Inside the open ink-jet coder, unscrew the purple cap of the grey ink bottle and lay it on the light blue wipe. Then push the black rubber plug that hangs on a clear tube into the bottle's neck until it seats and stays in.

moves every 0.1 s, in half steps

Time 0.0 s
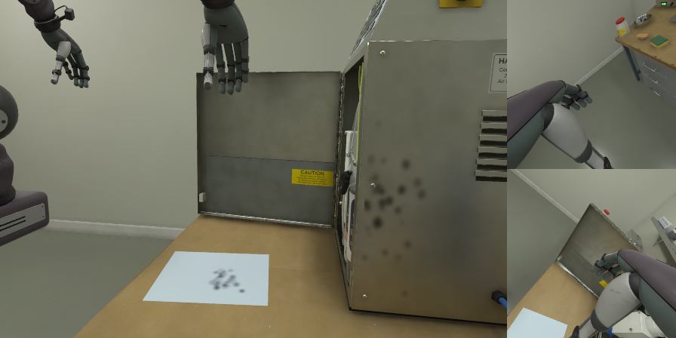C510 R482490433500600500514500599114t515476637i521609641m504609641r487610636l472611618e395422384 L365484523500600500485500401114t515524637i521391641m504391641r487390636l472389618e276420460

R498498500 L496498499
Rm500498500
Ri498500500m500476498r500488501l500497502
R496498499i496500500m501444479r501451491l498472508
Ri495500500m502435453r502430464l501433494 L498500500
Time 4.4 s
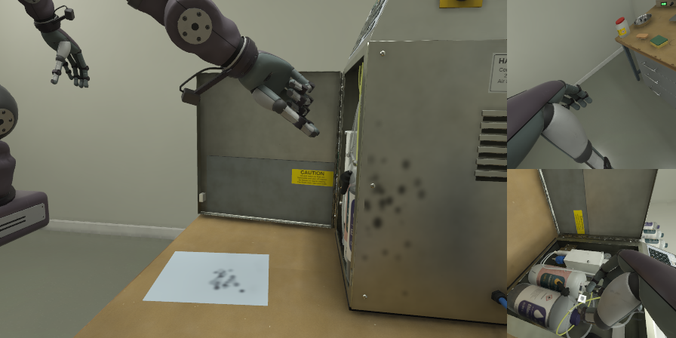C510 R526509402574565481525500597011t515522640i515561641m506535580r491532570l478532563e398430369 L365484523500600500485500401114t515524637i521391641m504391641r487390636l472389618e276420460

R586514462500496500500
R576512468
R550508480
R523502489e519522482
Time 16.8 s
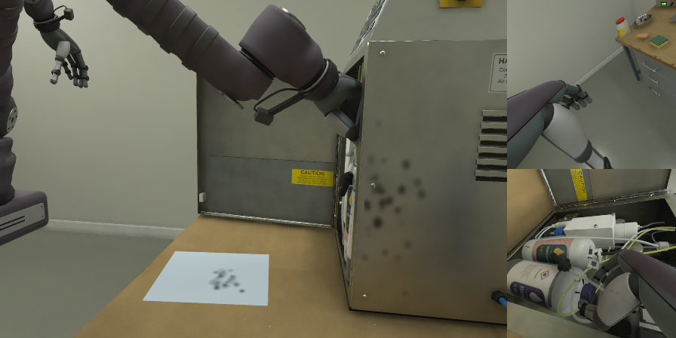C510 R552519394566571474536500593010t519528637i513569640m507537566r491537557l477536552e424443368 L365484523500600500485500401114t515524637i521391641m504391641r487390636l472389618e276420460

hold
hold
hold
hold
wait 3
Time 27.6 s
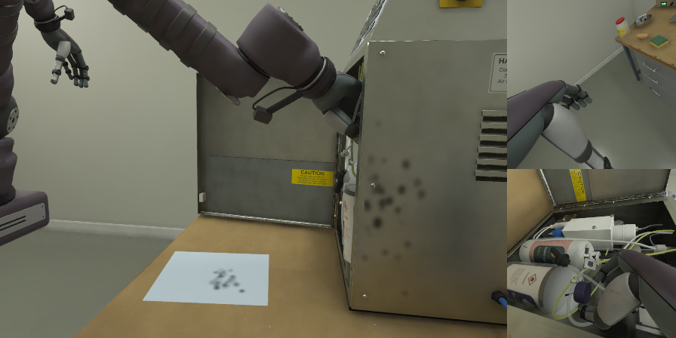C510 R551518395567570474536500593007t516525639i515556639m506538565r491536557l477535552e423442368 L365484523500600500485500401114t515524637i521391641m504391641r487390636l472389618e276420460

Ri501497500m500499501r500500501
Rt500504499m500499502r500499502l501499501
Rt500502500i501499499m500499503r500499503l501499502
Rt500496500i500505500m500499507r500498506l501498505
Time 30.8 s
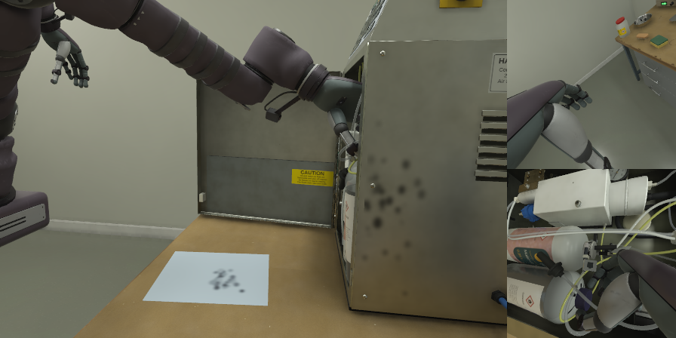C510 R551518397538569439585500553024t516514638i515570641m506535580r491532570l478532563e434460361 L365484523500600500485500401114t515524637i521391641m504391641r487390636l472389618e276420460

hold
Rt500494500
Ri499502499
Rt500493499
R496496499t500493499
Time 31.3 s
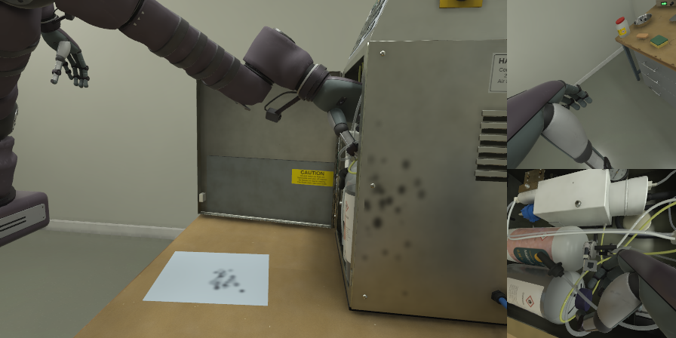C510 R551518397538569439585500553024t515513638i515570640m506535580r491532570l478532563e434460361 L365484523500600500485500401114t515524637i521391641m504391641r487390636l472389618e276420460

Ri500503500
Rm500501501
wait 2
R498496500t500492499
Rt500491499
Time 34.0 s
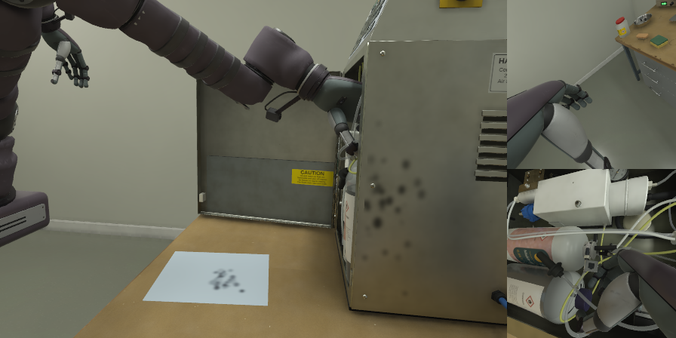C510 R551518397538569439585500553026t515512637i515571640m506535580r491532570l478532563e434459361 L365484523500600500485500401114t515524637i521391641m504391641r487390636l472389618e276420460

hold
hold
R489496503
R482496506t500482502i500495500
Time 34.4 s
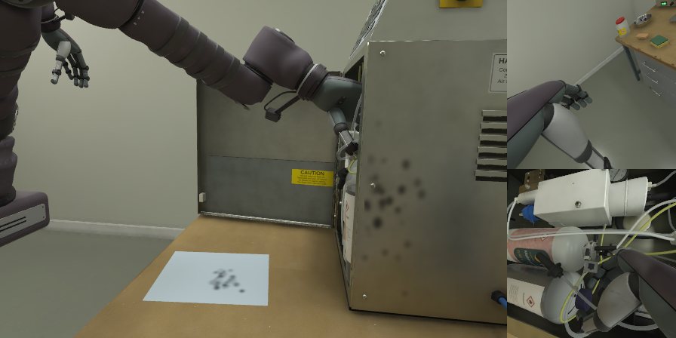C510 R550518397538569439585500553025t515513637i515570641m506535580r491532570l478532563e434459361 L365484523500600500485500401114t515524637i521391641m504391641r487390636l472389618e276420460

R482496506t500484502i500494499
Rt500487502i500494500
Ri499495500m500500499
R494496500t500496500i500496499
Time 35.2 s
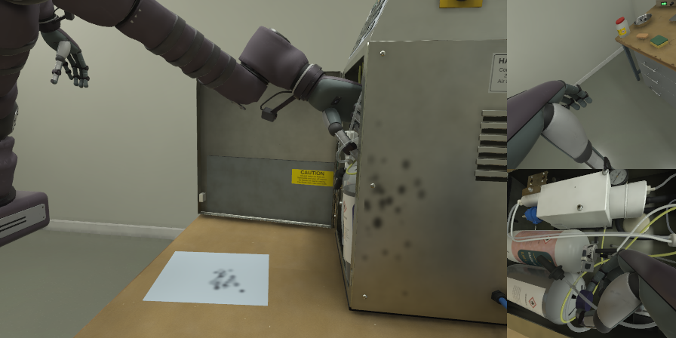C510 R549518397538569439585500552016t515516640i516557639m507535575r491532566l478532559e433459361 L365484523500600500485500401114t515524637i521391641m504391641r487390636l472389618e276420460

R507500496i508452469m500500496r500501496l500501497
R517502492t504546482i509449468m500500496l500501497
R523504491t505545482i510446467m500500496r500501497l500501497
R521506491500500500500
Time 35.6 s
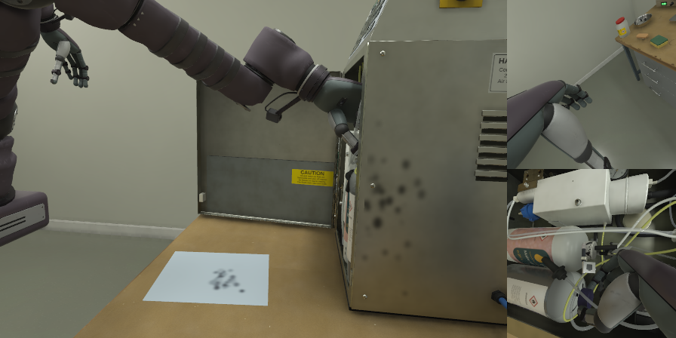C510 R551519396538570439585499553014t514520639i514561641m507535570r491534562l478533555e434460361 L365484523500600500485500401114t515524637i521391641m504391641r487390636l472389618e276420460

R512504493498492500500i511444466m500501496r500501497l500501497
R506504493498482501500
R499504496498474501500t506544482i512443465r500501497l500501498
R499504496498472501500m500501499r500502498l499501499
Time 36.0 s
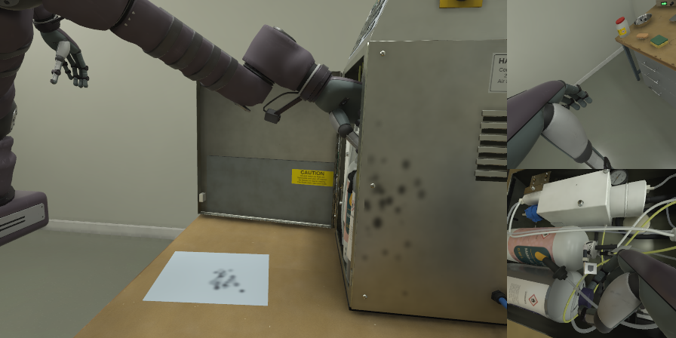C510 R552519396544570443580499560014t514520639i513562641m507536567r491535559l478534553e433461359 L365484523500600500485500401114t515524637i521391641m504391641r487390636l472389618e276421460

R499504496498470501500
R499504496500470502500
R499504496500468500500
R499504496500468500500
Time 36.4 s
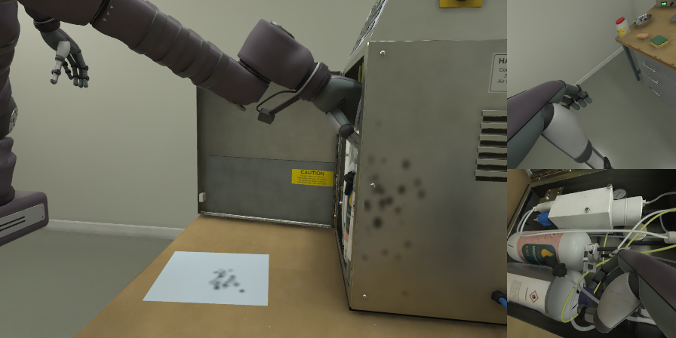C510 R552519395553570452568500574014t516522639i513563642m507537566r491536558l477535552e428460355 L365484523500600500485500401114t515524637i521391641m504391641r487390636l472389618e276421460

R499506498500468500500
R499506498500468500500
R499506498498468500500t504543482i513440463l500501500
R499506498498468500500
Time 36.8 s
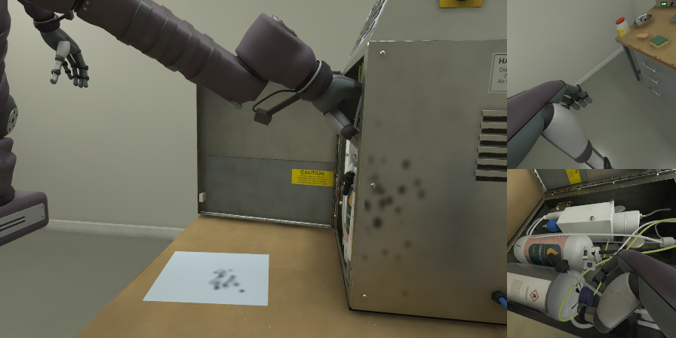C510 R552519395562570463551500586013t517522638i513564642m507537566r491536558l477536552e424457354 L365484523500600500485500401114t515524637i521391641m504391641r487390636l472389618e276421460

R500506498500468500500
R502510500500470500500
R502506499500476498500
R502504499
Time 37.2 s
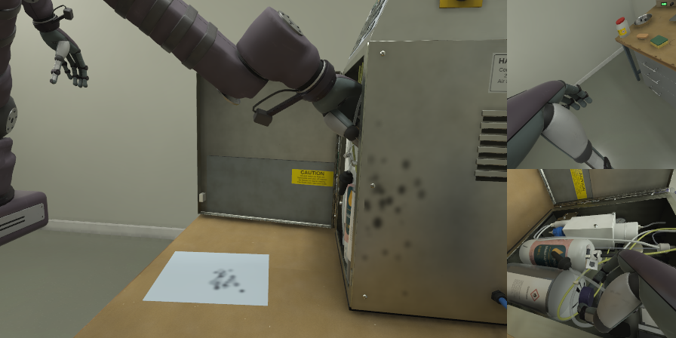C510 R552519395566570472538500592013t517523638i513564642m507537566r491536558l477536552e423444367 L364484523500600500485500401114t515524637i521391641m504391641r487390636l472389618e276420460

hold
R504504501
hold
hold
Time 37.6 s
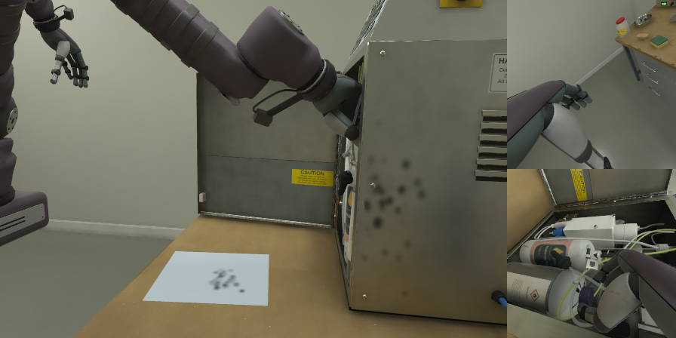C510 R552519395567570474536500593013t517523638i513564642m507537566r491536558l477536552e423441371 L365484523500600500485500401114t515524637i521391641m504391641r487390636l472389618e276421460

hold
hold
hold
hold
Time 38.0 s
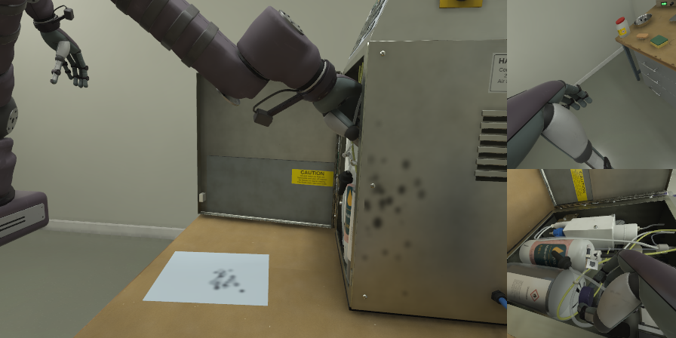C510 R552519395567570474536500593013t517523638i513564642m507537566r491536558l477536552e424441371 L365484523500600500485500401114t515524637i521391641m504391641r487390636l472389618e276421460

hold
hold
hold
hold
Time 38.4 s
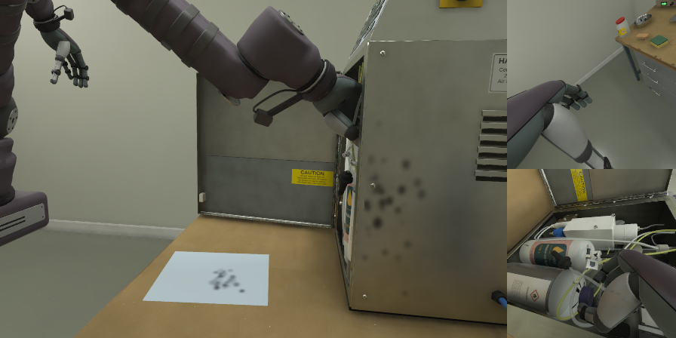C510 R552519395567570474536500593013t517523638i513564642m507537566r491536558l477536552e424441371 L365484523500600500485500401114t515524637i521391641m504391641r487390636l472389618e276421460

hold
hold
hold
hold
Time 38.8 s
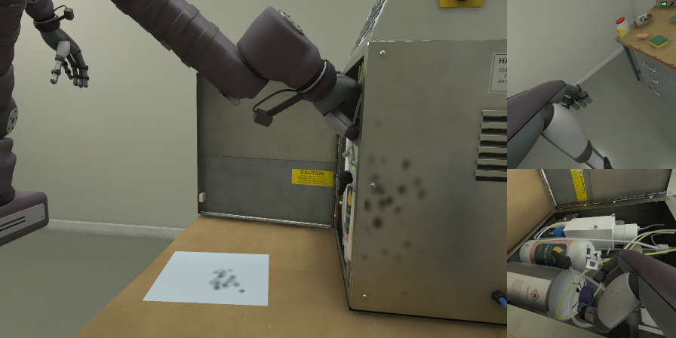C510 R552519395567570474536500593013t517523638i513565642m507537566r491536558l477536552e424441371 L365484523500600500485500401114t515524637i521391641m504391641r487390636l472389618e276421460

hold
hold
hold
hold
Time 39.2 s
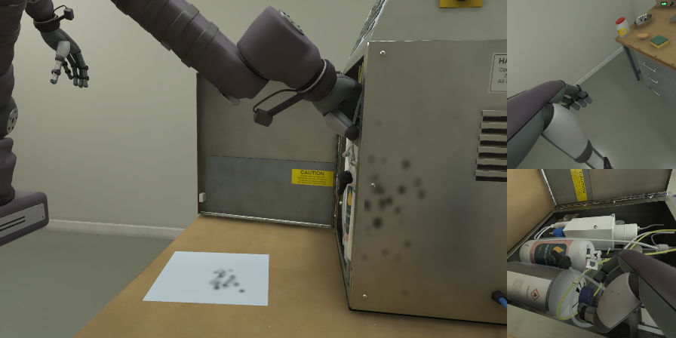C510 R552519395567570474536500593013t517523638i513564642m507537566r491536558l477536552e423441371 L365484523500600500485500401114t515524637i521391641m504391641r487390636l472389618e276421460

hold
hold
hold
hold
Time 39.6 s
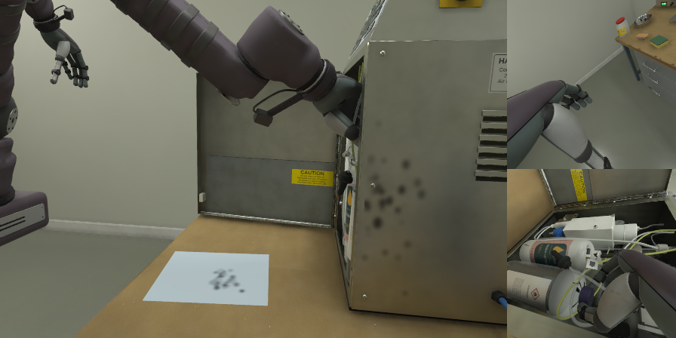C510 R552519395567570474536500593013t517523638i513564642m507537566r491536558l477536552e423441371 L365484523500600500485500401114t515524637i521391641m504391641r487390636l472389618e276421460

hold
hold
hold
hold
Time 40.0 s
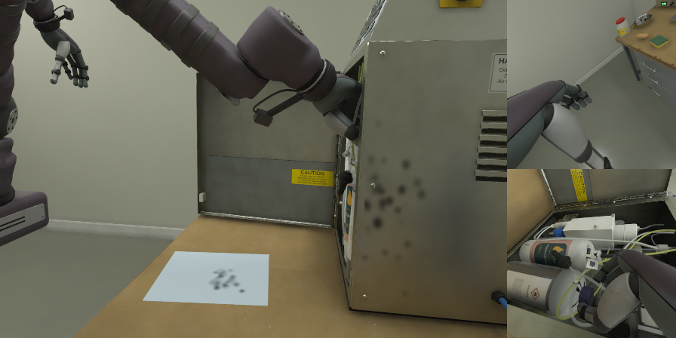C510 R552519395567570474536500593013t517524638i513565642m507537566r491536558l477536552e423441371 L365484523500600500485500401114t515524637i521391641m504391641r487390636l472389618e276421460

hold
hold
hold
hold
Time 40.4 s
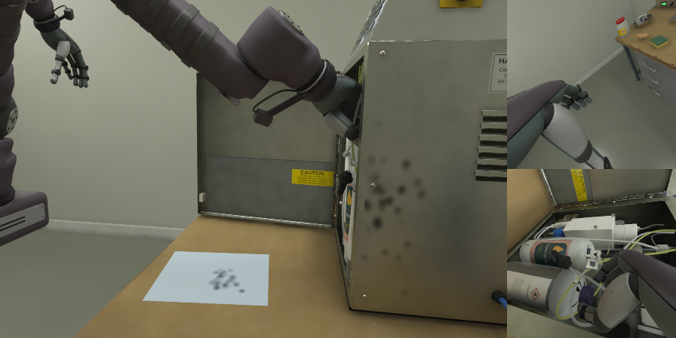C510 R552519395567570474536500593012t517524638i513565642m507537566r491536558l477536552e423441371 L365484523500600500485500401114t515524637i521391641m504391641r487390636l472389618e276421460

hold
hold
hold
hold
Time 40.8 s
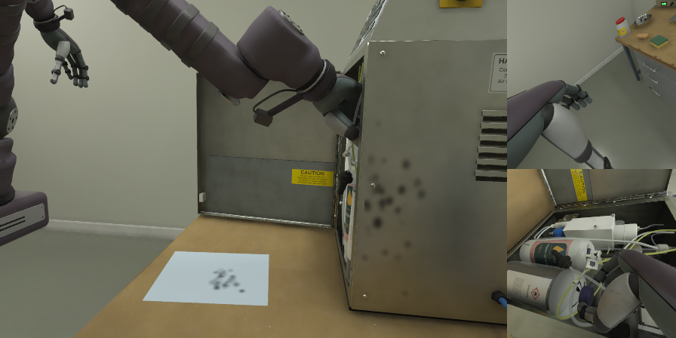C510 R552519395567570474536500593012t517524638i513565642m507537566r491536558l477536552e423441371 L365484523500600500485500401114t515524637i521391641m504391641r487390636l472389618e276421460

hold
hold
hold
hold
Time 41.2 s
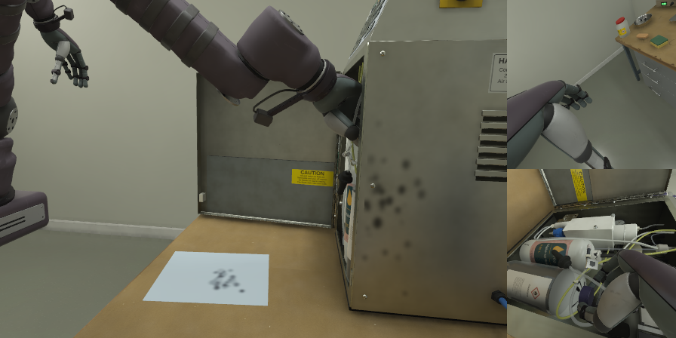C510 R552519395567570474536500593012t517524638i513565642m507537566r491536558l477536552e423441371 L365484523500600500485500401114t515524637i521391641m504391641r487390636l472389618e276421460

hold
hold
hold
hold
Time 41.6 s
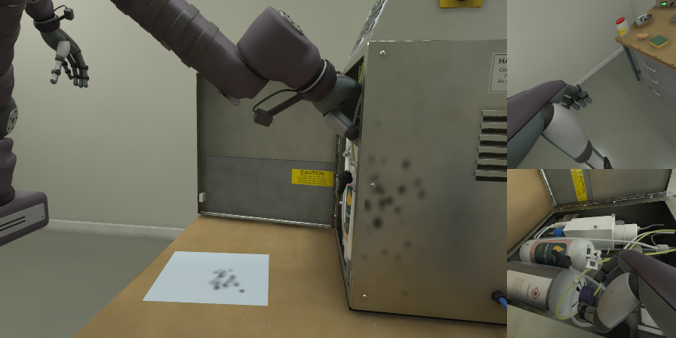C510 R552519395567570474536500593012t517524638i512565642m507537566r491536558l477536552e423441371 L365484523500600500485500401114t515524637i521391641m504391641r487390636l472389618e276421460

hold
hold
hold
Rt502539484i513439464
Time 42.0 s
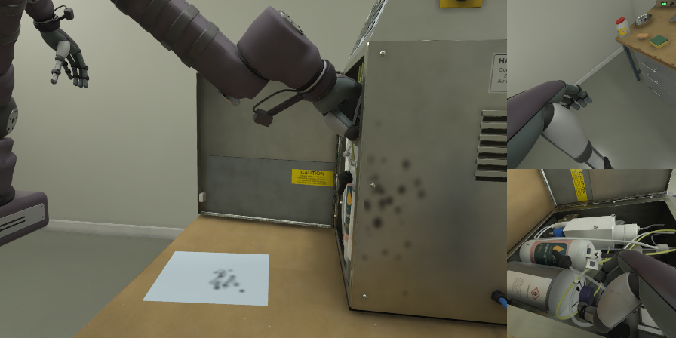C510 R552519395567570474536500593012t517524638i512565642m507537566r491536558l477536552e423441371 L365484523500600500485500401114t515524637i521391641m504391641r487390636l472389618e276421460

Rt501527492i509453478m500499503r500498503l501498502
Rt499506500i504483494m500499507r500496508l500498505
Rt498492502i502503499m500497510r500499509l501496508
Rt498493501i502508499m500499510r500499507l500499506
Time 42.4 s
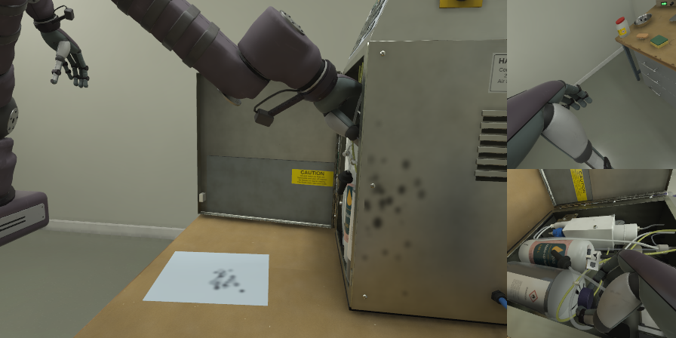C510 R552519395567570474536500593017t516517640i514564641m507535575r491534566l478532559e424441371 L365484523500600500485500401114t515524637i521391641m504391641r487390636l472389618e276421460

Rt498494500i501509499r500499505l500499505
Ri501507499
Rt499496500m500500501
R496504501498502501500i501502500e500512484
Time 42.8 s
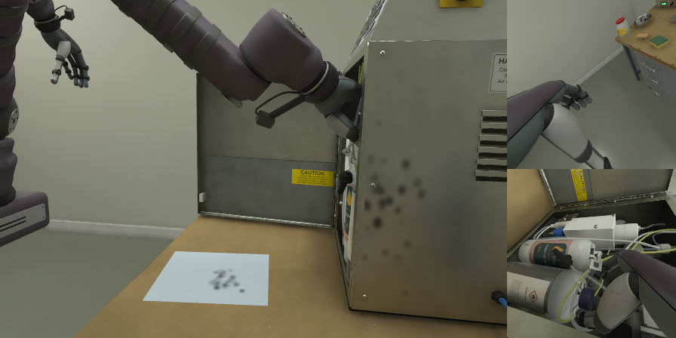C510 R553519395567570475536499593024t515515639i515572640m507535580r491532570l477532562e424441371 L365484523500600500485500401114t515524637i521391641m504391641r487390636l472389618e276421460

R491502504498510501500t499496500e492548432 L498500500
R488492505498522500500e487580398
R489486503499530498500i501499501e491594397
R494486500499538498500i500499501
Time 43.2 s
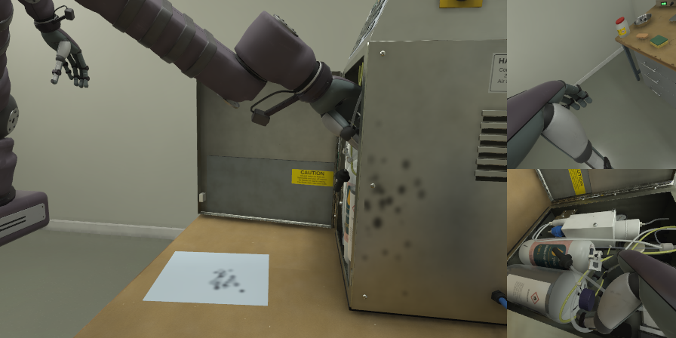C510 R551519396563570466547500588024t513514639i516571641m507535580r491532570l477532562e423451358 L365484523500600500485500401114t515524637i521391641m504391641r487390636l472389618e276420460

R499488506499540498500t502497500i500499500
R500490506499542498500i499500500
R502492509500542498500
R502494509500544498500
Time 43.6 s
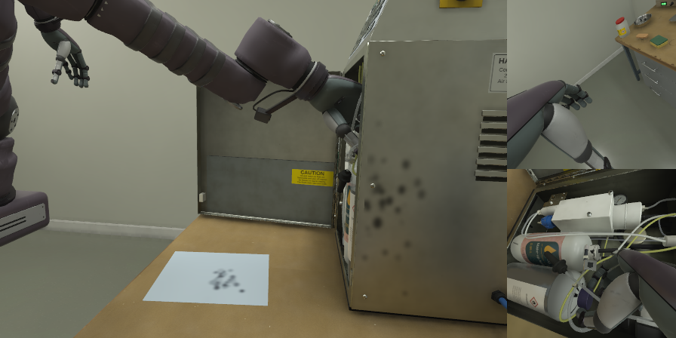C510 R551519396553570452567500574022t515515639i515570641m507535580r491532570l477532562e426459354 L365484523500600500485500401114t515524637i521391641m504391641r487390636l472389618e276420460

R504496509500544498500t501495500
R504496509500542498500
R502494507500534500500
R501494504500522500500t500495500
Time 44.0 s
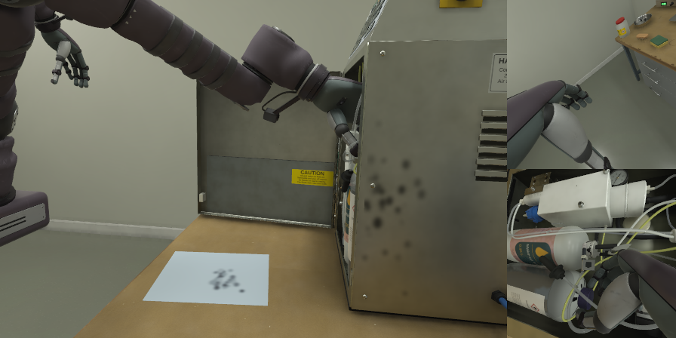C510 R551519396541570441582500557023t516514639i515570641m507535580r491532570l477532562e432460359 L365484523500600500485500401114t515524637i521391641m504391641r487390636l472389618e276420460

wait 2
Rt500495501
R498496501i499502500
R495496503
R493496504
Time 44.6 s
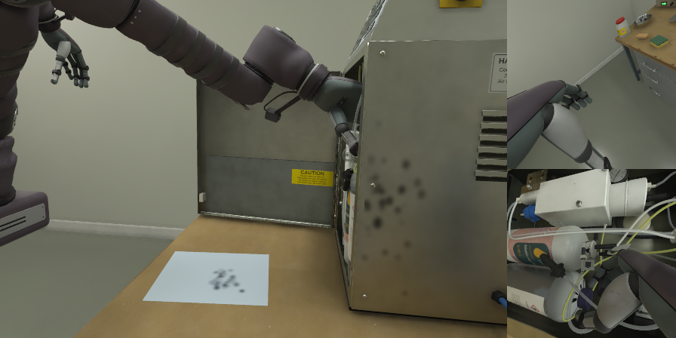C510 R551518396540570440583500556025t515513640i515569641m506535580r491532570l477532562e433459361 L365484523500600500485500401114t515524637i521391641m504391641r487390636l472389618e276420460

R493496504t500505499i500495500
R493496502500502500500t500506499
Rt500506499i500495500
Rt500504500i500501500
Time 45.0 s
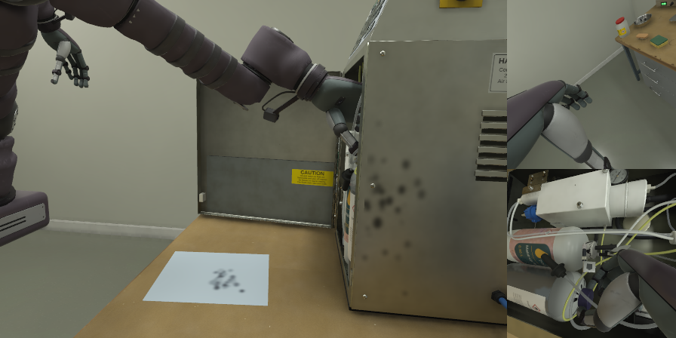C510 R550518396540569440583500555017t515518639i515565641m507535580r491532570l477532562e433459360 L365484523500600500485500401114t515524637i521391641m504391641r487390636l472389618e276420460

hold
Rt501507499i501490497
Rt502525493i503470488m500500497r500500497l500500498
Rt504542483i506456476m500500496r500500496l500501497
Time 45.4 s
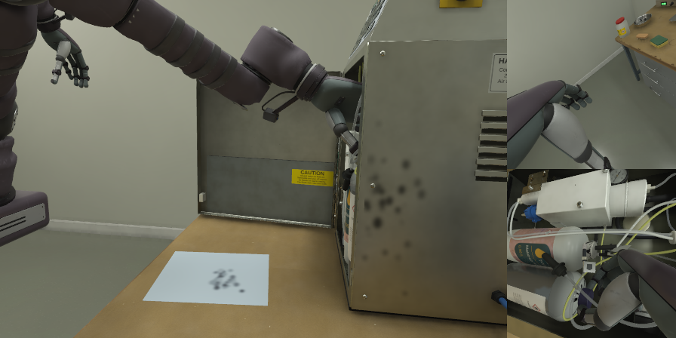C510 R550518396540569440583500555013t515521639i514563640m507535579r491532569l477532562e433459360 L365484523500600500485500401114t515524637i521391641m504391641r487390636l472389618e276420460

R504500499t505548479i508452471m500500496
R514504493t505548479m500500496r500501496l500501497
R521508491m500500496l500501497
R523512489t505546479i508450471m500500496r500501497l500501497
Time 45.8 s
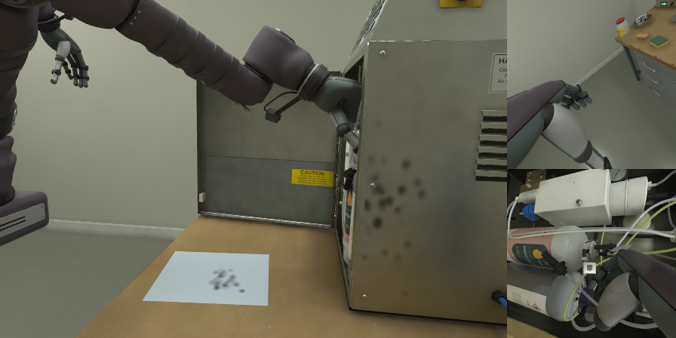C510 R551518396540569440583500555011t515523639i515563640m507535573r491533564l477533558e434460361 L365484523500600500485500401114t515524637i521391641m504391641r487390636l472389618e276420460

R524514487500496500500t505548478m500500496r500501497l500501497
R520514486500486500500
R514514485500478502500m500501496r500501497l500501497
R512514486500474502500 L504500499
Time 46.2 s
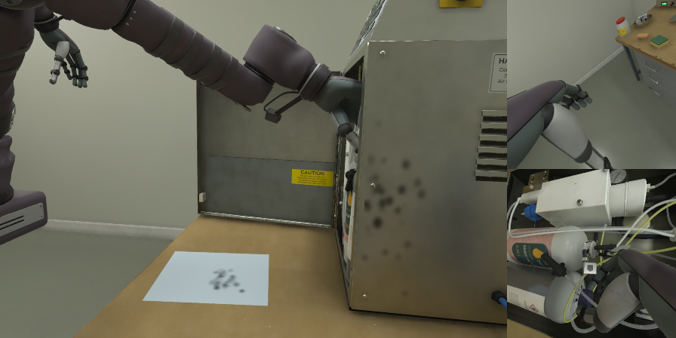C510 R552518395544569443579500561013t517520639i515560639m507535569r491534560l477535554e433461359 L364484523500600500485500401114t515524637i521391641m504391641r487390636l472389618e276420460

R514514487500470500500m500501498r500501497l500501498
R514514487500470500500m500502498r500502498 L504498499
R514514485500470500500 L504498499
R514514487500470500500
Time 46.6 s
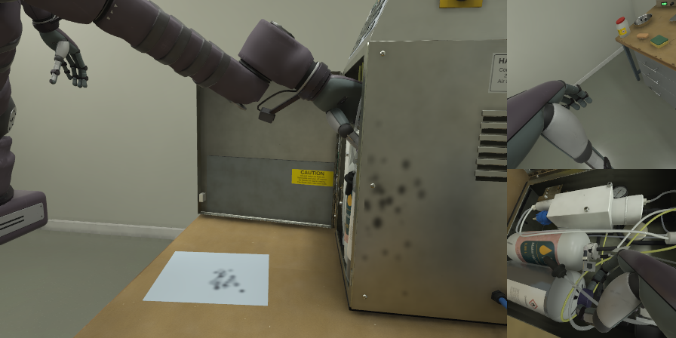C510 R552518395552569450568501573014t518520639i515561639m507538565r491536557l477536552e429460356 L364484523500600500485500401114t515524637i521391641m504391641r487390636l472389618e276420460

R514514485502468499500
R516514487502468499500
R516516487502468499500
R516516487500468500500
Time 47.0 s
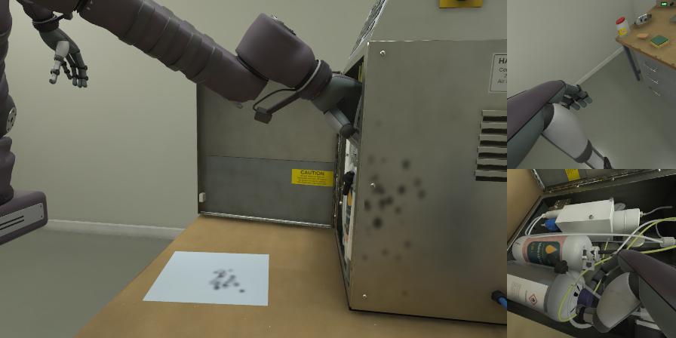C510 R552518395560570461554500584014t518520639i515561639m507538565r491537557l477536552e425457355 L364484523500600500485500401114t515524637i521391641m504391641r487390636l472389618e276420460

R516518487500468500500
R517520488500470498500
R517516488500476498500
R517514488500484498500
